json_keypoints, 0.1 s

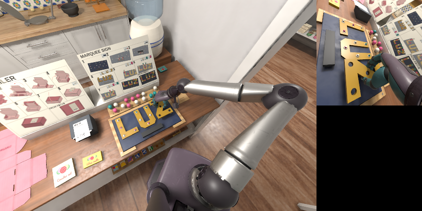R 357 342 64, -1 1 -100, -28 96 1, 30, tips 15 23 124, 24 68 125, 6 69 125, -10 42 56, -22 42 51. Base. Camera 4 183 718, 46 23 -86, 44 -90 0
{"arm": {"points": [357.8, 341.1, 183.9, 364.3, 317.6, 63.8, 350.1, 365.9, 64.1], "thumb": [14.9, 23.1, 124.1], "index": [24.3, 68.3, 125.2], "middle": [6.0, 68.6, 125.0], "ring": [-10.4, 42.0, 56.1], "little": [-21.9, 41.7, 50.5]}, "base": [0.0, 0.0, 0.000]}

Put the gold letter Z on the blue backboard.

{"arm": {"points": [367.8, 333.3, 174.2, 372.9, 315.9, 54.3, 362.6, 349.9, 54.2], "thumb": [17.1, 48.8, 116.5], "index": [22.3, 55.8, 122.3], "middle": [5.5, 56.6, 120.9], "ring": [-10.7, 42.2, 56.0], "little": [-21.2, 41.0, 51.1]}, "base": [-0.1, 0.1, 0.000]}
